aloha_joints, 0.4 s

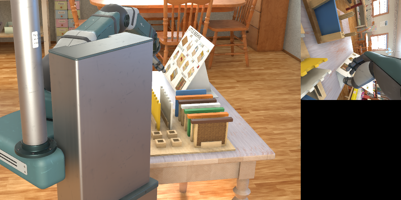R joints 67 72 45 13 -51, 364 -766 206, -29 -51 -81, 87 -49 0, 19, tips 15 30 125, 24 63 126, 6 64 126. Torso joints 716. Base. Camera -825 683 804, 61 -70 -37, -75 -66 2
[1.173, 1.251, 0.788, 0.235, -0.883, 0.20, 0.015, 0.030, 0.125, 0.024, 0.063, 0.126, 0.006, 0.064, 0.126, 0.716, 0.000, 0.000, 0.000]

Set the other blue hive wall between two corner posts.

[1.171, 1.248, 0.794, 0.231, -0.883, 0.19, 0.015, 0.029, 0.124, 0.024, 0.064, 0.125, 0.006, 0.063, 0.126, 0.716, 0.000, 0.000, -0.143]
